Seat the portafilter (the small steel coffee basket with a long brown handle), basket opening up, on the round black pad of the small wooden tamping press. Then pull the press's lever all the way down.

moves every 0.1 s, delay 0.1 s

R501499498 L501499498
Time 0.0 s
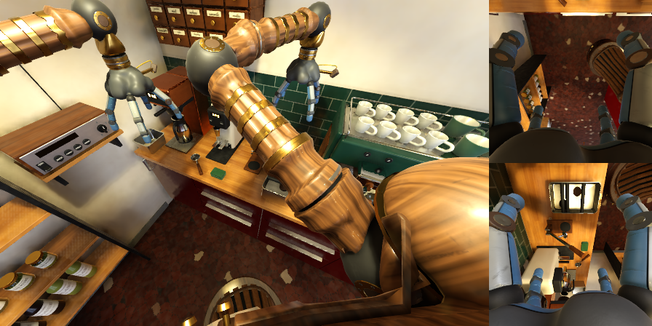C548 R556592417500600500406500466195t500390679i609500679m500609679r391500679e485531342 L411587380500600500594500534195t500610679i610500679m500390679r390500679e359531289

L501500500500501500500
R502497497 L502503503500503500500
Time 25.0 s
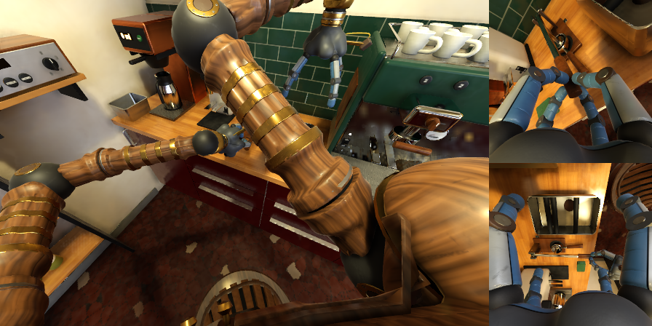C548 R562567401500600500406500466195t500390679i609500679m500609679r391500679e484517335 L495626398536558574590500456020t500517676i518501674m498478676r473502682e373587308

L498515497t499478485m503536475r550498459
L498515498494500503500t498478485m503536474r550497458
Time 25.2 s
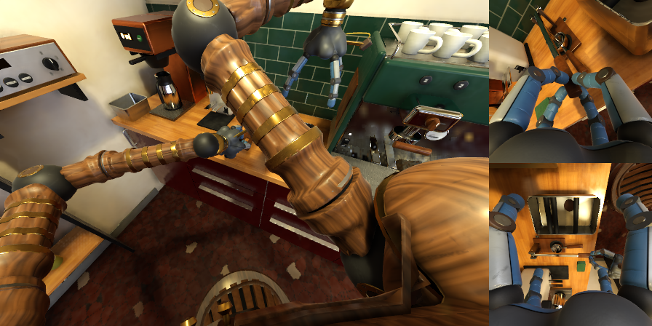C548 R562567401500600500406500466195t500390679i609500679m500609679r391500679e484517335 L495628398535557574590500457020t500517676i518501674m498478676r473502682e373589308

L498514498t498478485i469500483
L498514498t498478485i470500484r551497457
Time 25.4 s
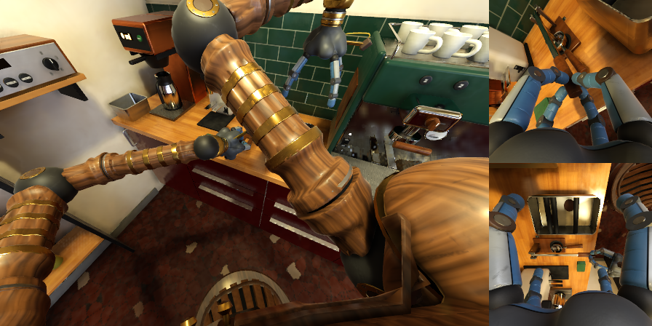C548 R562567401500600500406500466195t500390679i609500679m500609679r391500679e484517335 L495630398536557574590501456020t500517676i518501674m498478676r473502682e373590308

L498514498t498478485r551497456
L498514498t500476484i464499476m503537473r548498463
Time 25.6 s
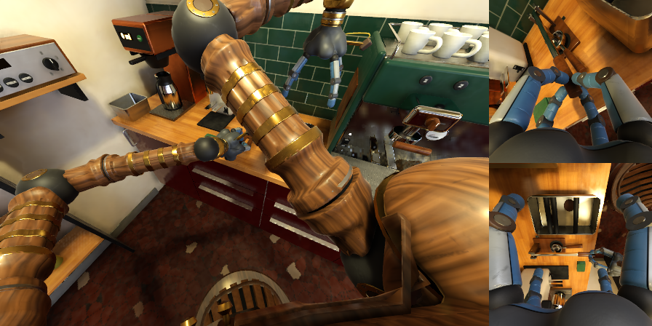C548 R562567401500600500406500466195t500390679i609500679m500609679r391500679e484517335 L495631398536556575590501456020t500517676i518501674m498478676r473502682e373592307

L498515498
L498516498
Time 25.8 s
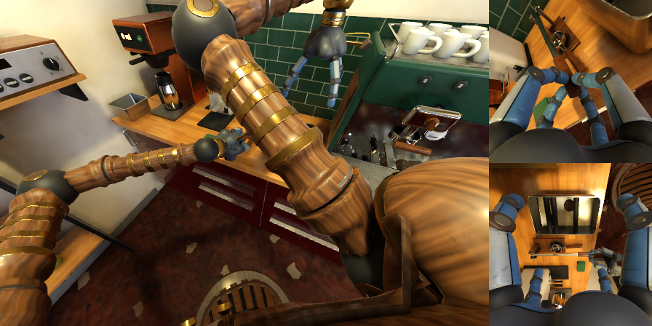C548 R562567401500600500406500466195t500390679i609500679m500609679r391500679e484517335 L495631398536556575590501456019t500517676i519501674m498478676r473502682e373592307

L498516498492500503500
hold
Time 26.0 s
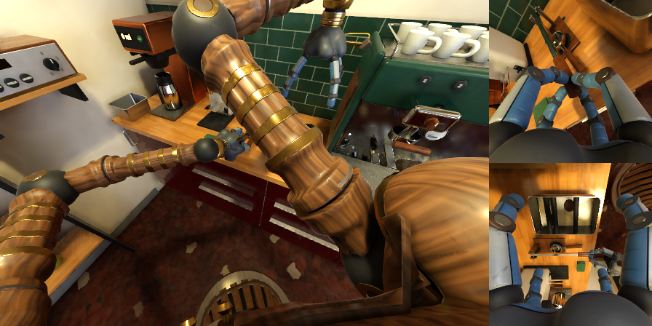C548 R562567401500600500406500466195t500390679i609500679m500609679r391500679e484517335 L495631398536556575590501456019t500517676i519500674m498478676r473502682e373593307

hold
L498509499
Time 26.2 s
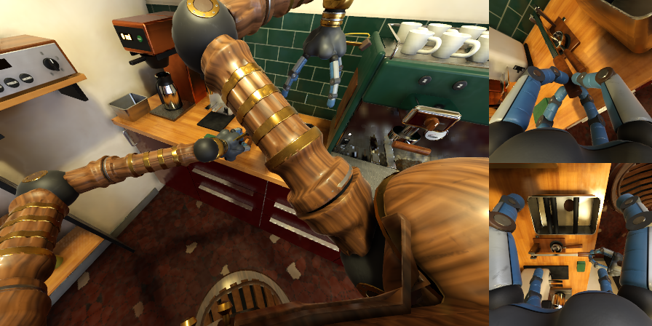C548 R562567401500600500406500466195t500390679i609500679m500609679r391500679e484517335 L495631398536555575590500456019t500517676i519500674m498478676r473502682e373593307

L498501499491499504500
L499490499491499504500
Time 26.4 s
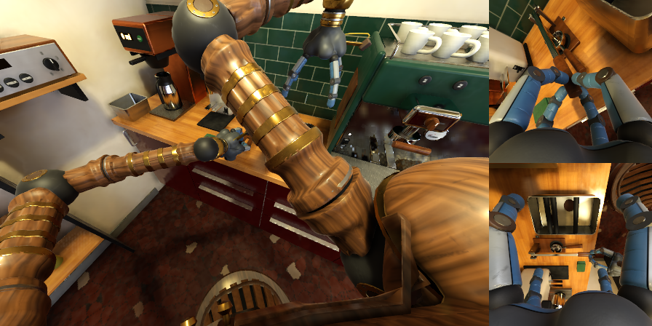C548 R562567401500600500406500466195t500390679i609500679m500609679r391500679e484517335 L495631398536557574590500456019t500517676i518501673m498478676r473502682e373592307

L499477500492500504500
L500467502491500505500
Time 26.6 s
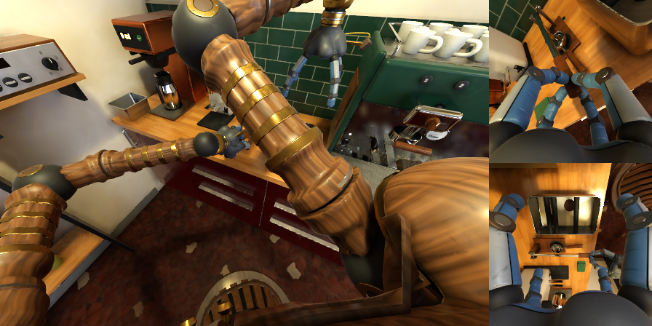C548 R562567401500600500406500466195t500390679i609500679m500609679r391500679e484517335 L495627397535559573590500456019t500517676i518501674m498478676r473502682e373589308

L501459504490500505500
L503453508490500505500t500477484m502537474r546498465
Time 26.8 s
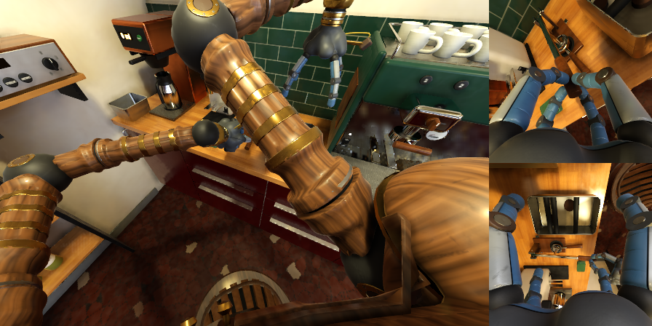C548 R562567401500600500406500466195t500390679i609500679m500609679r391500679e484517335 L496618398534562571590500456019t500517676i518501674m498478676r473502682e374581310

L504450511490499504500
L506448515491499504500t500478485i466500476m502535476r544498468
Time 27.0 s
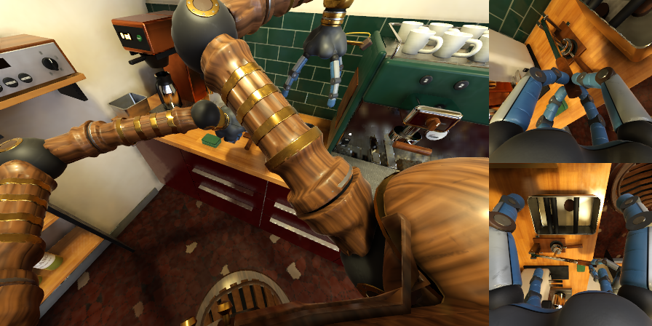C548 R562567401500600500406500466195t500390679i609500679m500609679r391500679e484517334 L496608400533567567590500456019t500517676i517501675m498478676r474502681e377571313

L508449518492500504500i466499475r542498469
L510450521493500504500t500479486i467499476m501534477r541498471
